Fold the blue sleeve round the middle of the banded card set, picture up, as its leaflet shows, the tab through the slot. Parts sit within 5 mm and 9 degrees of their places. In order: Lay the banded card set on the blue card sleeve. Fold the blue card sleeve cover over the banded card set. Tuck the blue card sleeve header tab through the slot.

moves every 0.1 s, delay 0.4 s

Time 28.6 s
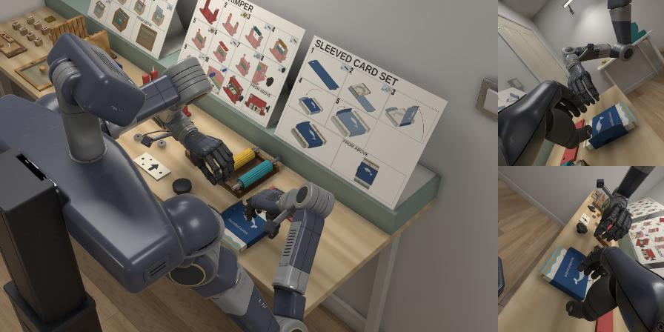C542 R505792517488598513432482571056t515511624i521582625m504583626r487583622l472584609e513782429 L477784550544577453448564556023t515472624i521434625m504434625r487433622l472431609e462704548

hold
hold
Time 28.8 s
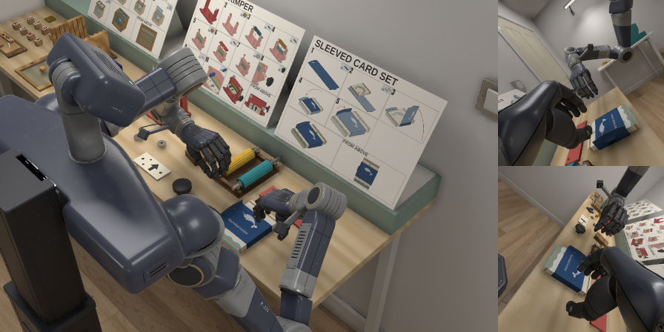C542 R512785510489598513432482571056t515511624i521582625m504583626r487583622l472584609e515780426 L475779552544577453448564556023t515472624i521434625m504434625r487433622l472431609e460701550

hold
hold
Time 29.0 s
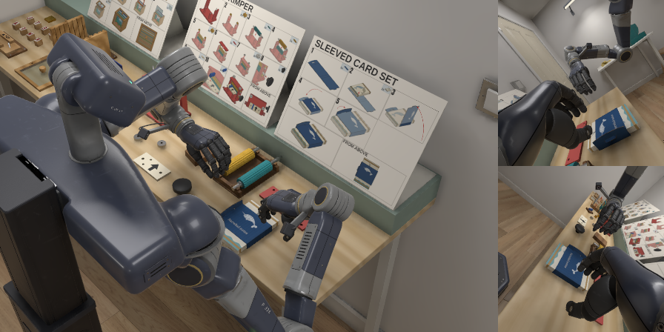C542 R514783508488598513432482571056t515511624i521582625m504583626r487583622l472584609e516779426 L475779552544577453448564556023t515472624i521434625m504434625r487433622l472431609e460701550

hold
hold
